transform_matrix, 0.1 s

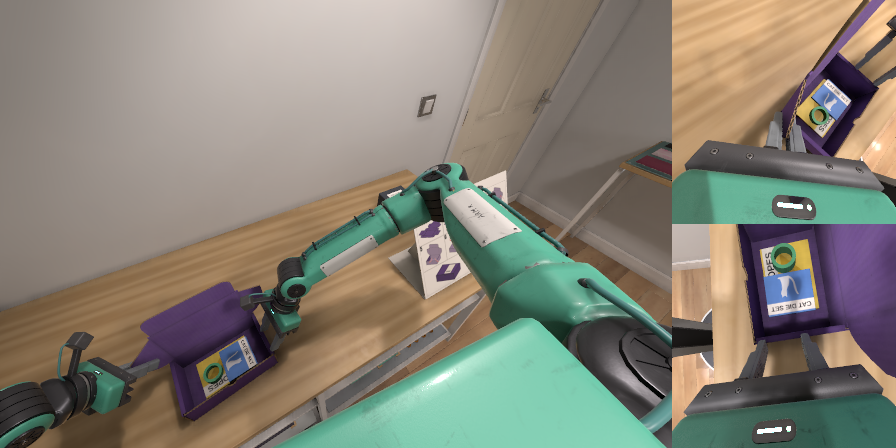R 440 23 73, -10 45 -89, 97 23 0, 50. L 459 278 125, 43 -47 -77, -69 -72 6, 6. Base. Head -23 45. Camera 126 -31 749, 65 -28 -70, -39 -92 0
right matrix: -0.203 0.974 -0.103 0.440 0.865 0.227 0.448 0.023 0.459 0.002 -0.888 0.073; gripper: 0.050
left matrix: 0.586 -0.686 0.431 0.459 -0.503 -0.725 -0.471 0.278 0.636 0.059 -0.770 0.125; gripper: 0.006
base: 0.000 0.000 0.000
head: -0.400 0.781

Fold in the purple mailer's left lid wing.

right matrix: -0.202 0.974 -0.098 0.441 0.876 0.225 0.428 0.023 0.439 0.001 -0.899 0.061
left matrix: 0.690 -0.498 0.526 0.456 -0.364 -0.866 -0.343 0.272 0.626 0.045 -0.778 0.125; gripper: 0.008
head: -0.398 0.781
